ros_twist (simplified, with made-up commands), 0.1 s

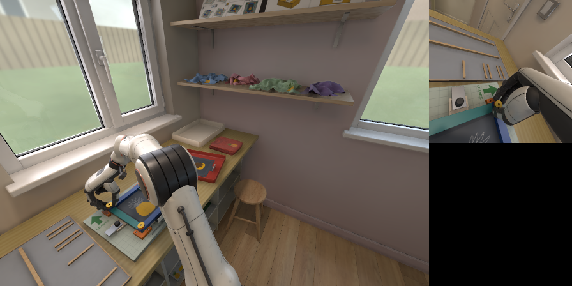R 694 94 864, 0 -1 -100, 42 91 0, 16, tips 21 47 177, 34 84 178, 9 86 179, -14 57 93, -30 56 84. Base. Camera 8 95 1452, 64 -59 -49, -68 -73 0

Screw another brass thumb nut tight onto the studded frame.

twist: {linear: {x: -0.002, y: 0.003, z: 0.002}, angular: {x: 0.04, y: 0.07, z: -0.19}}
gripper: {position: 0.000}
thumb: {thumb_x: 0.000, thumb_y: 0.000, thumb_z: 0.000}
index: {index_x: 0.000, index_y: 0.000, index_z: 0.000}
middle: {middle_x: 0.000, middle_y: 0.000, middle_z: 0.000}
ring: {ring_x: 0.000, ring_y: 0.000, ring_z: 0.000}
little: {little_x: 0.000, little_y: 0.000, little_z: 0.000}
cmd_vel: {linear: {x: 0.000, y: 0.000}, angular: {z: 0.00}}
